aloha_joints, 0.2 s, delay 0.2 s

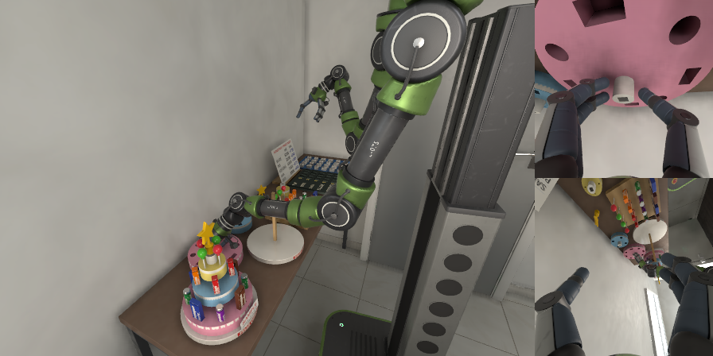R joints 57 16 131 -132 107 19, 409 -439 1262, 31 53 -79, -87 50 0, 100, tips 0 -59 146, 12 58 147, -12 58 147. L joints -13 12 69 -44 -53 -72, 646 136 880, 45 -21 -87, 42 91 0, 40, tips 0 29 145, 12 -28 146, -12 -28 146. Torso joints 785. Base. Camera 172 773 1514, 32 -85 -42, -94 -34 -5
[-0.229, 0.206, 1.200, -0.763, -0.919, -1.253, 0.31, 0.000, 0.029, 0.145, 0.012, -0.028, 0.146, -0.012, -0.028, 0.146, 0.992, 0.271, 2.278, -2.299, 1.875, 0.333, 0.79, 0.000, -0.059, 0.146, 0.012, 0.058, 0.147, -0.012, 0.058, 0.147, 0.785, 0.000, 0.000, 0.000]

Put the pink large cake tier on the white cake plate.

[-0.229, 0.207, 1.200, -0.763, -0.919, -1.253, 0.24, 0.000, 0.024, 0.145, 0.012, -0.023, 0.146, -0.012, -0.023, 0.146, 0.992, 0.271, 2.278, -2.299, 1.875, 0.333, 0.79, 0.000, -0.060, 0.146, 0.012, 0.058, 0.147, -0.012, 0.058, 0.147, 0.785, 0.000, 0.000, 0.000]
